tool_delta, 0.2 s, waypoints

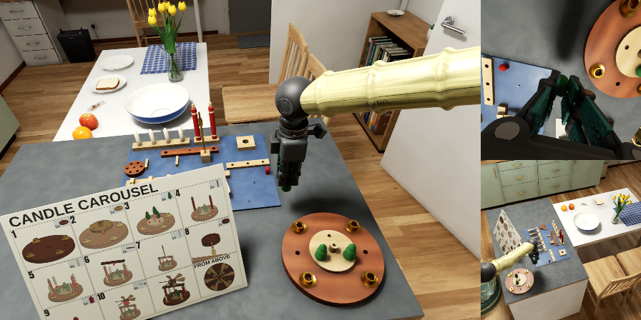R 100 561 529, -1 100 1, 4 1 -100, 14. Base. Camera 698, -2 69 73, 100 4 0

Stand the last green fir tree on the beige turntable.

R533540501499501502496 B500500500
